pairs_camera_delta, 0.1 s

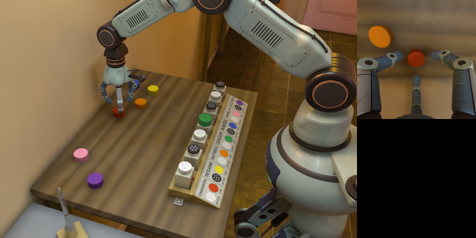R -203 -57 1150, -3 79 61, -74 39 -55, 62, tips 0 -39 146, 34 19 147, -34 19 147. Base. Camera 1570, 4 -79 -61

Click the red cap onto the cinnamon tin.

position x=-5 y=-2 z=+2 rotation rx=+0.2 ry=-0.3 rz=+0.4 grip=-1 thumb thumb_x=+0 thumb_y=+0 thumb_z=+0 index index_x=+0 index_y=+0 index_z=+0 middle middle_x=+0 middle_y=+0 middle_z=+0 | base forward=+0 left=+0 turn_left=+0.0
